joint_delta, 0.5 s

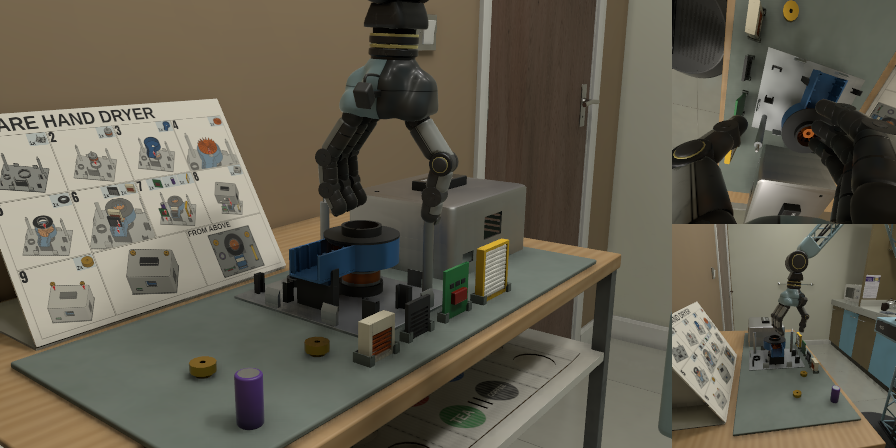R joints 17 22 18 117 -10 39 -14, 635 -7 156, 5 1 -100, 93 37 5, 88, tips 0 -62 176, 30 50 178, 0 49 178, -30 49 178. Torso joints 521. Camera 14 625 339, 73 -64 -24, -66 -75 -1

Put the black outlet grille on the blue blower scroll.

R481477486569510435565460t500520500i500477500m500477500r500478500
